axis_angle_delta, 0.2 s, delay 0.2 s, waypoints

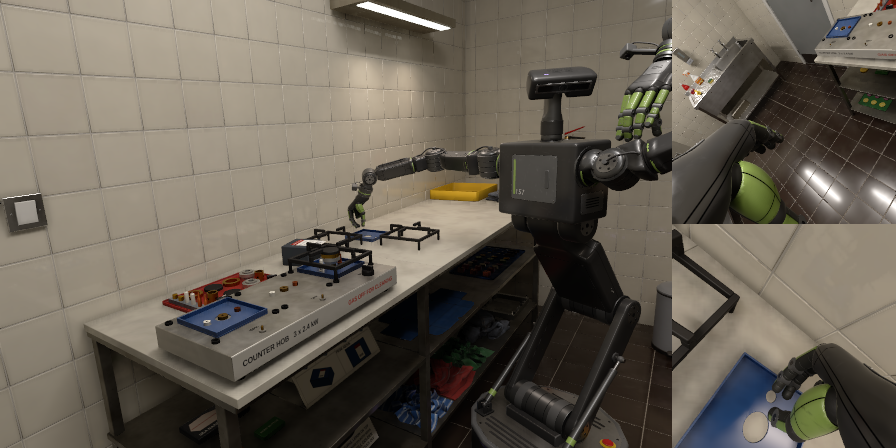R 294 -755 916, -10 22 -97, 41 -88 -24, 15, tips 15 32 125, 24 62 126, 7 62 126, -10 40 66, -21 39 60. L 325 427 1301, 0 0 -100, -100 0 0, 96, tips 15 12 123, 21 -106 124, 4 -106 125, -13 -107 122, -28 -104 102. Base. Camera 1283 942 1350, -45 -87 -21, -88 47 -6

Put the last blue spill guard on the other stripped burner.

right position: 0.6 -2.1 -1.0; rotation: -0.13 -0.99 0.02 0.3; thumb: 0.0 0.0 0.0; index: 0.0 0.0 0.0; middle: 0.0 0.0 0.0; ring: 0.0 0.1 -0.1; little: 0.0 0.0 0.0
left position: -0.1 -0.1 0.0
base: 0.0 0.1 0.0
